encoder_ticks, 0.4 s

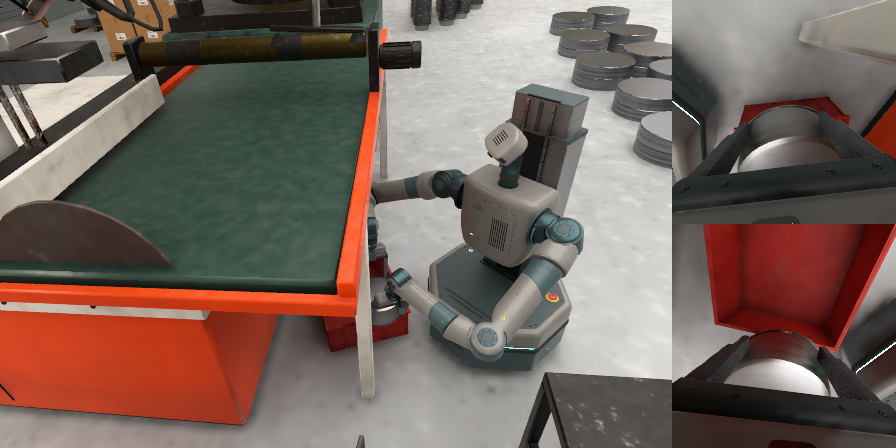R joints 18 64 -26 136 67 -89 -15, 430 -323 310, 17 19 -97, -92 38 -9, 117. L joints 66 7 -80 99 -110 82 157, 501 -147 308, -4 -30 -95, 93 -35 7, 117. Torso joints 163. Camera 1271 695 1612, -45 -66 -60, -79 61 -8
2257,2771,1751,3591,2806,1037,1877,117,2803,2133,1139,3176,802,2986,3830,117,163

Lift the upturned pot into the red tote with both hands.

2248,2769,1758,3594,2810,1064,1859,115,2797,2128,1146,3173,816,2967,3816,115,118
